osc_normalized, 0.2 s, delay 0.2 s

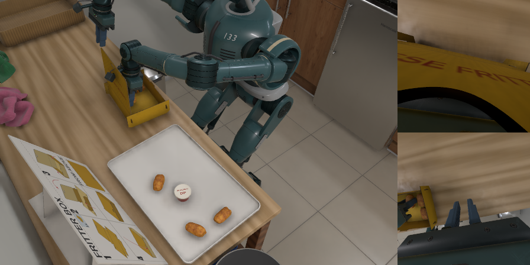R 427 -319 979, 22 -3 -98, 0 -100 3, 18. L 454 -98 859, 20 -2 -98, -9 -100 0, 26. Base. Camera 841 818 1777, -41 -52 -75, -80 60 1

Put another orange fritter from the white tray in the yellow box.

[0.000, 0.000, 0.000, 0.000, 0.000, 0.000, 0.67, -0.002, 0.000, 0.005, 0.000, 0.000, 0.000, 0.36, 0.000, 0.000, 0.000]
